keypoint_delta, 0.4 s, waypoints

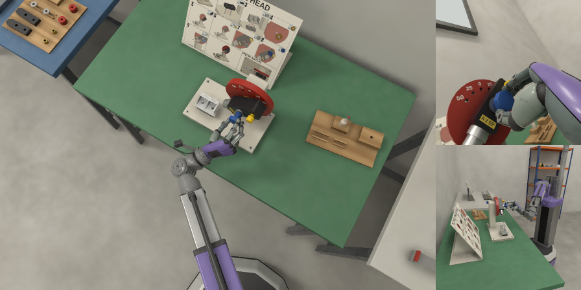R 41 986 354, 51 0 86, 65 -66 -39, 34, tips 15 22 122, 24 70 123, 6 71 122, -8 28 68, -17 30 59. Base. Camera 1201, -1 96 27, 100 1 0

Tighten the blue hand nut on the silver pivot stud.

R500500501502458498498544500t502518495i498489498m501494498r500500496l500501499 B500500500
